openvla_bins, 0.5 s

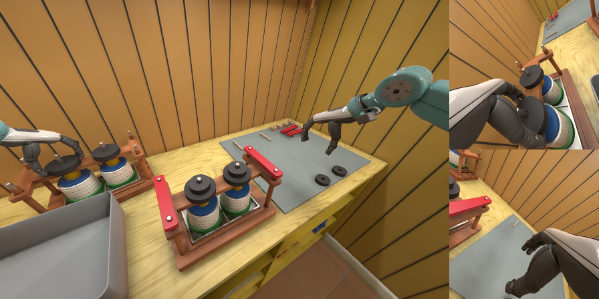R 296 -19 485, 0 81 58, -46 -52 72, 70, tips 15 4 124, 21 89 126, 4 89 125. L -503 40 464, -2 80 60, -36 55 -75, 79, tips 15 1 124, 21 -94 126, 4 -92 126. Base. Head -8 36. Camera 484, 0 -81 -59

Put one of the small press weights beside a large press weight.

179 178 177 129 108 113 186 128 128 128 128 128 128 128 128 128 169 115 80 128 127 127 250 128 131 128 128 126 128 128 124 128 128 128 128 128 128
